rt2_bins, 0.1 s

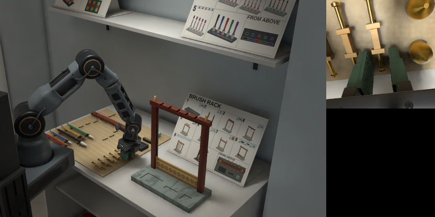R 384 -235 24, 7 25 -97, 96 -28 0, 25. Base. Camera -915 -1003 986, 82 37 -43, 42 -91 2

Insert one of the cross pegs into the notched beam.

0 128 128 128 128 128 128 255 128 128 128
